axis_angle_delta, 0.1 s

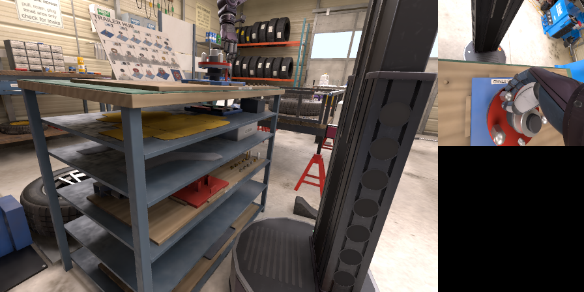R 385 -185 985, 21 -31 -93, -52 77 -38, 19, tips 11 23 104, 20 56 105, 5 53 104, -8 33 52, -18 33 47. Base. Camera 131 707 891, 28 -91 -30, -95 -31 5

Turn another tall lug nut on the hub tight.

position: -0.2 0.0 -0.1; rotation: 0.00 0.00 1.00 25.9; gripper: 3.0; thumb: 0.2 -0.5 0.0; index: 0.0 0.5 0.0; middle: 0.0 0.8 0.0; ring: 0.0 0.0 0.1; little: 0.0 0.0 0.0
base: 0.0 0.0 0.0
